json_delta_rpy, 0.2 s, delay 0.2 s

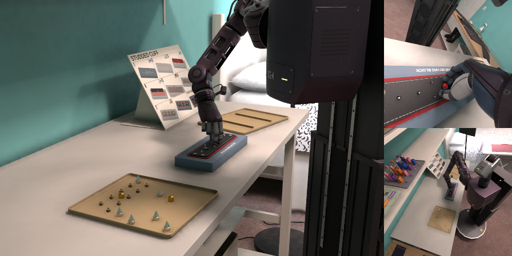R 120 -378 51, 0 0 -100, 1 100 0, 20, tips 13 23 105, 20 55 106, 5 56 105, -8 34 54, -18 33 48. Base. Camera 625 892 475, -31 -91 -27, -95 32 0

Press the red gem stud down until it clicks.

{"arm": {"position": {"x": 0.6, "y": 1.4, "z": 5.3}, "rotation": {"roll": -0.1, "pitch": 0.3, "yaw": 0.0}, "grip": 0.24, "little": {"little_x": -0.2, "little_y": -0.5, "little_z": 1.1}}}
